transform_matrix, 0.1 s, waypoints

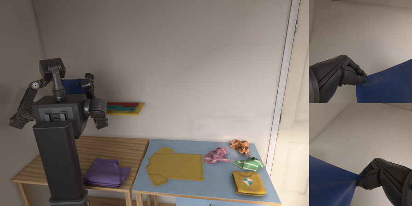R 531 -26 1462, 80 27 -53, 57 -8 82, 0, tips 9 35 105, 15 41 105, 3 40 106, -11 38 102, -24 40 92. L 571 214 1460, 51 -74 -44, -57 9 -82, 0, tips 12 -34 106, 20 -40 105, 6 -39 106, -8 -36 47, -18 -35 43. Base. Camera -1212 -596 1906, 93 2 -36, 1 -100 -5
right matrix: -0.179 0.569 0.803 0.531 0.958 -0.085 0.274 -0.026 0.224 0.818 -0.530 1.462; gripper: 0.000; thumb: 0.009 0.035 0.105; index: 0.015 0.041 0.105; middle: 0.003 0.040 0.106; ring: -0.011 0.038 0.102; little: -0.024 0.040 0.092
left matrix: -0.643 -0.572 0.510 0.571 -0.668 0.093 -0.738 0.214 0.375 -0.815 -0.442 1.460; gripper: 0.000; thumb: 0.012 -0.034 0.106; index: 0.020 -0.040 0.105; middle: 0.006 -0.039 0.106; ring: -0.008 -0.036 0.047; little: -0.018 -0.035 0.043
base: 0.000 0.000 0.000

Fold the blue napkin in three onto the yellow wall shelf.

right matrix: -0.187 0.559 0.808 0.567 0.956 -0.087 0.282 -0.031 0.228 0.824 -0.518 1.466; thumb: 0.014 0.052 0.097; index: 0.017 0.031 0.101; middle: 0.004 0.035 0.102
left matrix: -0.641 -0.566 0.519 0.606 -0.672 0.087 -0.735 0.209 0.371 -0.820 -0.436 1.465; thumb: 0.014 -0.053 0.098; index: 0.018 -0.035 0.102; middle: 0.005 -0.032 0.102; ring: -0.009 -0.036 0.047; little: -0.018 -0.034 0.043
